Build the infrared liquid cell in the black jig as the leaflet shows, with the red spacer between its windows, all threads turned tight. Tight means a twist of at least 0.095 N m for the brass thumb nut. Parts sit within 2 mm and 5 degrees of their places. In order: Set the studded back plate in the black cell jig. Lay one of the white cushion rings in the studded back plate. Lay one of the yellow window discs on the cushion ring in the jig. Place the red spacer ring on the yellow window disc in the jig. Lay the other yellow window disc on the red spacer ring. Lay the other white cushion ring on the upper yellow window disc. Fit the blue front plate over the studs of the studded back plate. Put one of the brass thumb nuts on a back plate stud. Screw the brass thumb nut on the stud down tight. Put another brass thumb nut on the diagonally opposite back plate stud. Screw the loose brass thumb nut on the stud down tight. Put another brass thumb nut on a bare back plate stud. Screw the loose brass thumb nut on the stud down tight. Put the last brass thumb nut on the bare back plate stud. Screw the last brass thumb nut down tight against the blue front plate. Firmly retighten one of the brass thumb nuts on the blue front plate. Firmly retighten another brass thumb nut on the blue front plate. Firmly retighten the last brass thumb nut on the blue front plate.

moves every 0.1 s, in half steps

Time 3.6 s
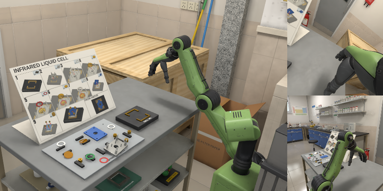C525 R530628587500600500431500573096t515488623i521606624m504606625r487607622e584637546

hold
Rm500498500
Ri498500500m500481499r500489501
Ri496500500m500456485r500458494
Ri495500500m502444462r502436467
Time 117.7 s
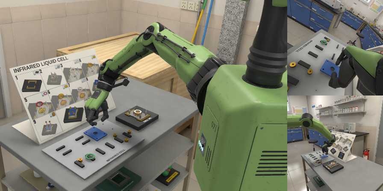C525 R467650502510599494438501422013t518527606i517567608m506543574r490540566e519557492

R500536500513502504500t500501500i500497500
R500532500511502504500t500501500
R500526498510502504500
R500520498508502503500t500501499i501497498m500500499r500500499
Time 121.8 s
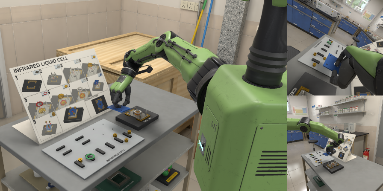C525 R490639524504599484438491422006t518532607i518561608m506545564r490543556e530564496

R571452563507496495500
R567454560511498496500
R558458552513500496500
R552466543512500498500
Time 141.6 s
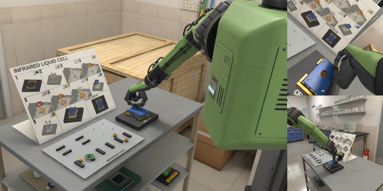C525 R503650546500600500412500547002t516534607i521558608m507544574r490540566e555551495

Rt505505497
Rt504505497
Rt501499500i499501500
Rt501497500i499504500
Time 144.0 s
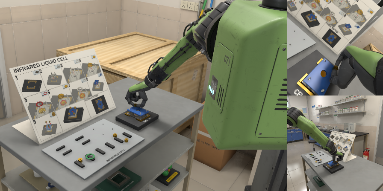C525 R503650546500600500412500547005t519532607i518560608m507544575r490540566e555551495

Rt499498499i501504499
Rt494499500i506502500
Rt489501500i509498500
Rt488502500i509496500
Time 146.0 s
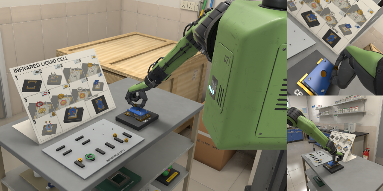C525 R503650546500600500412500547006t519532606i519561608m507544575r490540566e555551495

Rt496499500i503503500
Rt491500500i508499500
Rt488502500i510496500
Rt491503500
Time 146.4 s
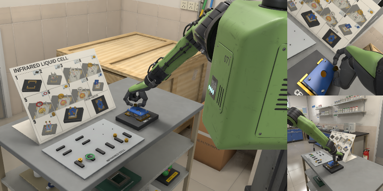C525 R503650546500600500412500547006t509532606i527561608m507544575r490540566e555551495

Rt497504499i502495499
Rt503506499i498493498
Rt505508498i495492497
Rt506505499i496494498
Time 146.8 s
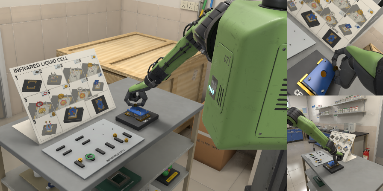C525 R503650546500600500412500547000t509537606i527555607m507544575r490540566e555551495

hold
Ri497496498
Rt506503498i496496497
Rt506503498i495497498
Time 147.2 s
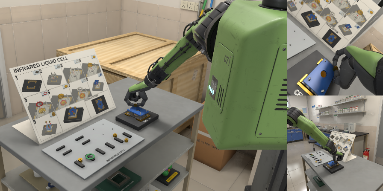C525 R503650546500600500412500547000t512535607i525557608m507544575r490540566e555551495

Rt507504497
Rt506505497i496496497
Rt506505497i497495497
hold
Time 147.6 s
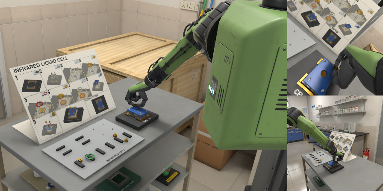C525 R503650546500600500412500547002t517534606i519558608m507544575r490540566e555551495

Rt502499500i498501500
Rt501498500i499504500
Rt501497500i499505500
Rt498498499i502504499
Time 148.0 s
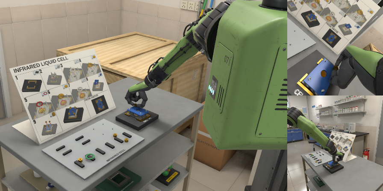C525 R503650546500600500412500547007t519531607i518562608m507544575r490540566e555551495

Rt494499500i507501500
Rt489501500i510497500
Rt490502500i509496500
Rt494504500i504495500
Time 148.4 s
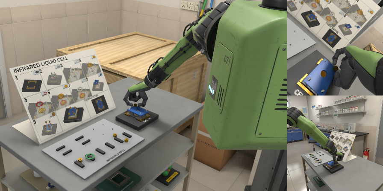C525 R503650546500600500412500547005t508532606i528560607m507544575r490540566e555551495

Rt501506499i499494499
Rt505508499i496492498
Rt506506499i496493498
Ri497496498
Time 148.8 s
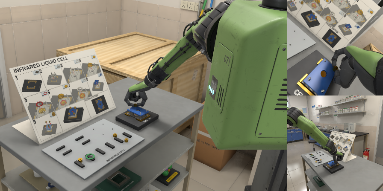C525 R503650546500600500412500547000t510537607i527555607m507544575r490540566e555551495

Rt504503498
Rt505503498i496496497
Rt506503498i495497497
Rt507504497
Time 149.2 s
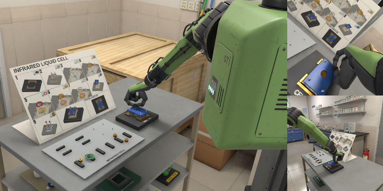C525 R503650546500600500412500547001t513535607i524557608m507544575r490540566e555551495

Rt507504497i496496497
Rt506505497i497495497
Rt505505497
Rt503499500i498500500
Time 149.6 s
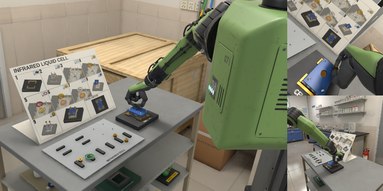C525 R503650546500600500412500547003t518534606i519558608m507544575r490540566e555551495

Rt502498500i498503500
Rt502497500i499505500
Rt499498499i500504499
Rt495499500i505502500
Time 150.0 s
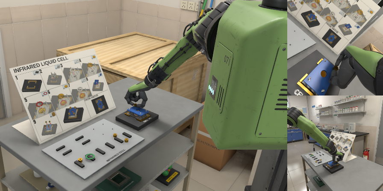C525 R503650546500600500412500547008t519531606i518563607m507544575r490540566e555551495

Rt490501500i509499500
Rt489502500i510496500
Rt492503500i506495500
Rt498505499i501494499
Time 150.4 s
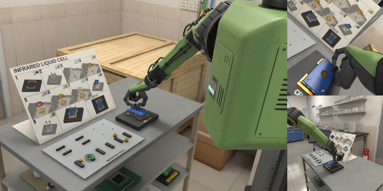C525 R503650546500600500412500547004t507533606i529559607m507544575r490540566e555551495

Rt503507499i496493498
Rt505508498i495492497
Rt505504499i496495498
Rt505503499
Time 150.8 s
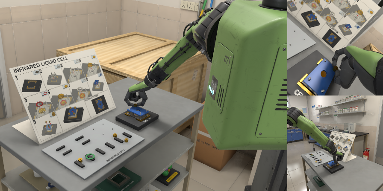C525 R503650546500600500412500547000t509537606i526556607m507544575r490540566e555551495

Rt506503498
Rt506503498i496496497
Rt507504497
Rt507504497i496496497
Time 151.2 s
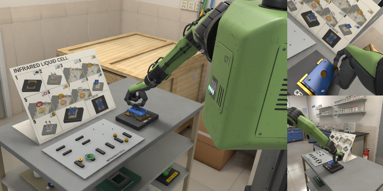C525 R503650546500600500412500547001t514535607i523558608m507544575r490540566e555551495

Rt506505497i496496497
Rt506505497
hold
Rt502499500i499501500
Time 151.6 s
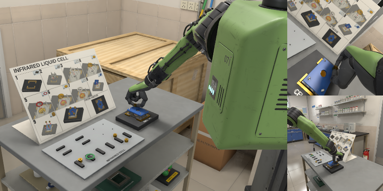C525 R503650546500600500412500547003t518534606i518559607m507544575r490540566e555551495

Rt501497500i499504500
Rt501497500i500505500
Rt498498500i503503500
Rt492500500i507500500
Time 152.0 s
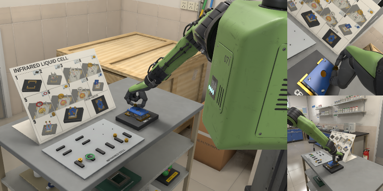C525 R503650546500600500412500547008t518531606i520563607m507544575r490540566e555551495

Rt489502500i510497500
Rt490502500i508496500
Rt496504500i503495500
Rt501506499i498493498
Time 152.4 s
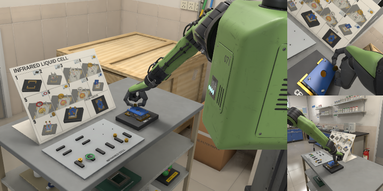C525 R503650546500600500412500547003t507534606i528558608m507544575r490540566e555551495

Rt505508498i495492497
Rt506506499
Rt505504499
Ri497496498
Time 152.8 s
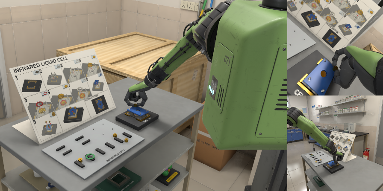C525 R503650546500600500412500547000t510537607i526556607m507544575r490540566e555551495

Rt505503498i496496498
Rt506503497
Rt507503497i496496497
Rt507504497i496496497
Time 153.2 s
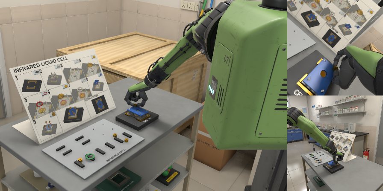C525 R503650546500600500412500547002t514535606i522558608m507544575r490540566e555551495

Rt506505498i496495497
Rt506505497
Rt503499500i499500500
Rt502498500i499503500
